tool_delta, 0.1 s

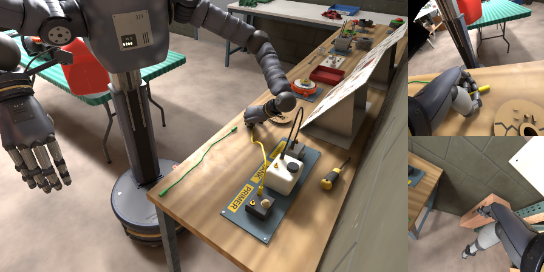R -295 355 350, 0 100 0, 56 0 -83, 96, tips 15 -12 123, 21 106 124, 4 106 125, -13 107 122, -28 104 102. L 215 630 860, 13 92 37, 95 0 -32, 0, tips 18 -36 107, 19 -53 109, 7 -43 74, -10 -40 66, -21 -39 59. Base. Camera 626, 0 63 77, 100 0 0

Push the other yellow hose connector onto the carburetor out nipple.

R501501500 L502500499500500500500t500500499i500501499m500500500l499500500
